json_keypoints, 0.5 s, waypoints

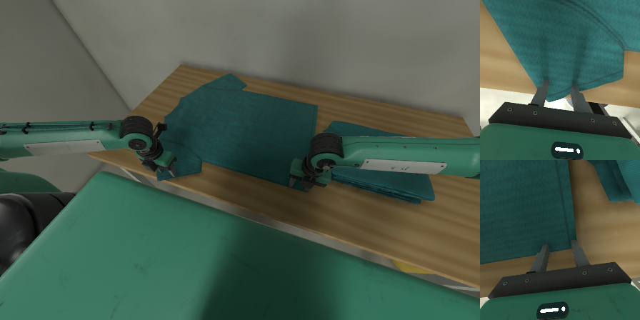R 406 -105 14, 0 0 -100, -2 -100 0, 45. L 310 371 15, 0 0 -100, -2 -100 0, 45. Base. Head 18 57. Camera 119 23 543, 51 17 -84, 31 -95 0
{"right": {"points": [406.4, -104.5, 134.3, 406.8, -72.2, 14.3, 405.4, -137.2, 14.4]}, "left": {"points": [309.6, 371.9, 134.5, 308.8, 338.9, 14.7, 310.3, 403.9, 14.4]}, "base": [0.0, 0.0, 0.000], "head": [0.319, 0.996]}

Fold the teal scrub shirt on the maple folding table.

{"right": {"points": [406.8, -103.4, 131.6, 407.0, -73.6, 11.6, 405.7, -133.6, 11.7]}, "left": {"points": [309.2, 370.0, 131.9, 308.4, 339.7, 12.0, 309.8, 399.7, 11.9]}, "base": [0.1, -0.1, 0.000]}
